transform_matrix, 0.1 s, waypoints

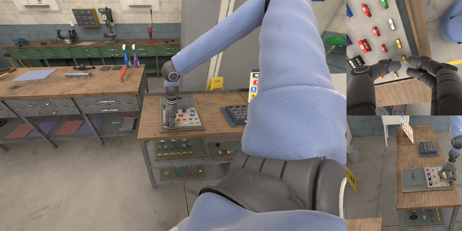R 600 -410 45, 9 -6 -99, -57 81 -10, 12, tips 0 -18 159, 15 16 160, -15 16 160. Base. Head -37 40. Camera 122 -59 611, 61 -46 -65, -61 -80 0
matrix: -0.814 -0.574 0.086 0.600 -0.580 0.812 -0.062 -0.410 -0.034 -0.100 -0.994 0.045; gripper: 0.012; thumb: 0.000 -0.018 0.159; index: 0.015 0.016 0.160; middle: -0.015 0.016 0.160
base: 0.000 0.000 0.000
head: -0.650 0.700

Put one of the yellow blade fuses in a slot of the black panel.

matrix: -0.814 -0.576 0.079 0.598 -0.580 0.813 -0.053 -0.409 -0.033 -0.089 -0.995 0.033
base: 0.000 0.001 0.000
head: -0.631 0.703
